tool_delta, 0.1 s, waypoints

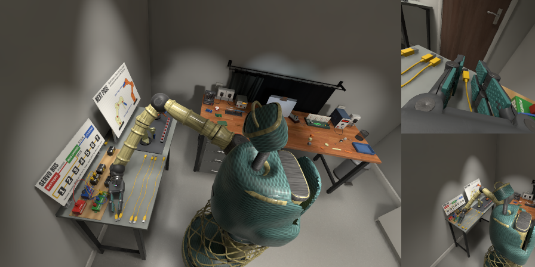R -307 1104 459, 22 25 -94, -98 1 -22, 25. Base. Camera 1140, 10 70 71, 99 -15 0

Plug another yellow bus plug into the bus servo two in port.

R499503504500499500502 B500500500
